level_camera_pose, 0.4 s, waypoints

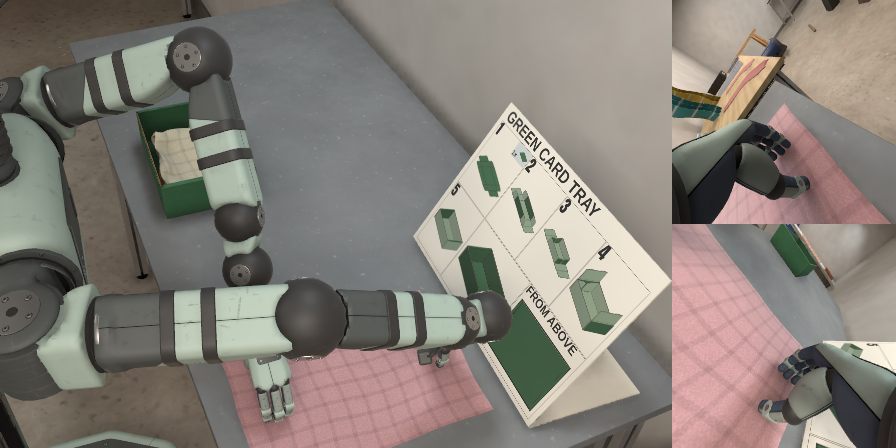R 171 964 759, 1 100 0, -34 0 94, 42, tips 13 12 104, 17 67 105, 4 66 105, -10 67 102. L -85 965 660, 0 100 1, -35 -1 94, 42, tips 13 -12 105, 18 -67 105, 4 -66 105, -11 -68 103. Base. Camera 982, 1 68 73, 100 -2 0
R543741440501600500466500594042t500500500i500500500m500500500r500500500 L479741415500600501465499594042t500500500i500500500m500500500r500500500 B500500500

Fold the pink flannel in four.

R543742440501600500466500594043i500500501 L479743415500600501465500594042
